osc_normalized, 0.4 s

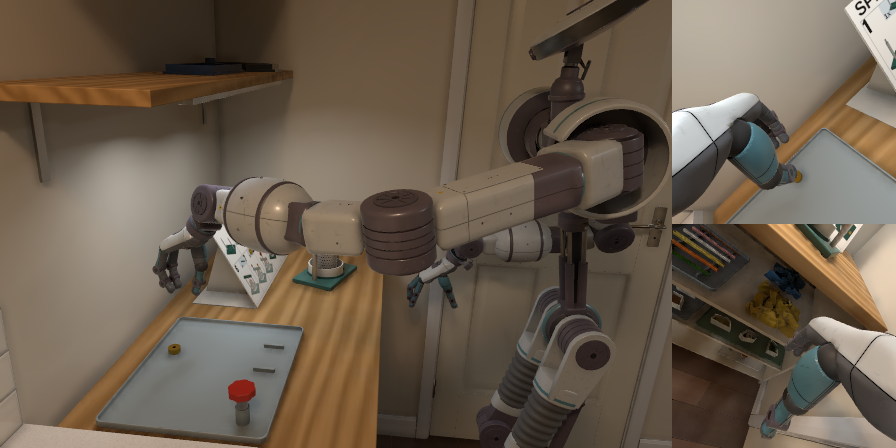R 232 -385 752, -9 -6 -99, 99 -14 -8, 119, tips 21 -14 152, 30 130 154, 6 130 155. L 888 161 1027, 0 -1 -100, -95 32 0, 40, tips 21 -28 153, 30 -88 154, 6 -88 154. Base. Camera 454 1233 1555, 7 -95 -31, -100 -8 3

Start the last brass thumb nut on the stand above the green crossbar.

[0.000, 0.000, 0.000, 0.000, 0.000, 0.000, -1.00, 0.000, 0.000, 0.000, 0.000, 0.000, 0.000, 0.000, 0.000, 0.000, 0.101, 0.171, -0.435, -0.004, 0.003, 0.331, 0.34, 0.000, 0.000, 0.000, 0.000, 0.000, 0.000, 0.000, 0.000, 0.000, 0.000, 0.000, 0.000]
